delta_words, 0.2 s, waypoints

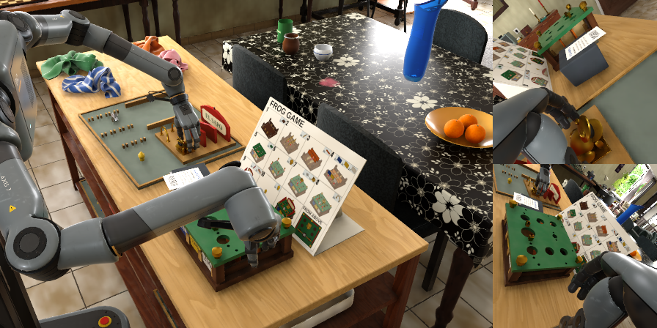R 19 741 727, 0 100 0, 27 0 96, 33, tips 16 22 123, 26 71 124, 6 71 124, -13 40 67. L -214 929 1443, 0 100 0, -57 0 82, 61, tips 17 -8 124, 27 -86 125, 6 -85 125, -13 -40 67. Base. Camera 983, 0 58 82, 100 1 0

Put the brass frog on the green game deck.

R away 1 tipaway 0t500500500i500501500m500500501r500500500 L down 12 tipaway 0 open 1t500500500i500501500m500499500r500500500 B500500499
